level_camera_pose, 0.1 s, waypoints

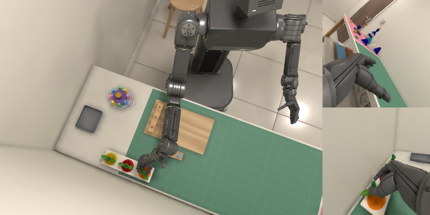R -108 1281 -45, -14 69 -71, -98 -2 17, 13, tips 13 21 104, 12 57 105, 5 36 62, -8 34 55, -18 34 49. L 628 1307 241, -66 -10 -74, -74 -8 67, 81, tips 13 10 103, 18 -89 104, 3 -89 105, -11 -90 102, -24 -88 86. Base. Camera 1384, -2 98 21, 100 2 0
R473820239486569429402498517013t500500500i500500500m500500500r500500500l500500500 L657827310434490426426492567081t500500500i500500500m500500500r500500500l500500500 B500500500

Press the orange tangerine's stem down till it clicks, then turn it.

R476817238486569429402498517013l500500499
